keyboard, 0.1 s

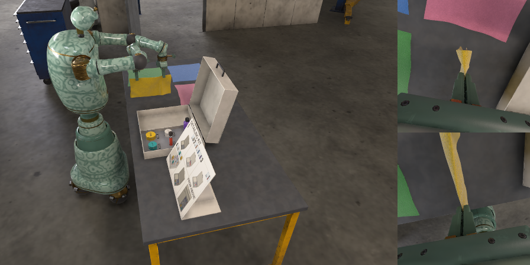R -419 986 1877, -1 100 -1, 25 -1 -97, 2. L -235 984 1921, 1 100 0, 25 0 -97, 2. Base. Camera 1160, 1 61 79, 100 -1 0

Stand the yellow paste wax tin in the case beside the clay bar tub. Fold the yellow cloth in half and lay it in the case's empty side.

R> r9 L> r9 x2
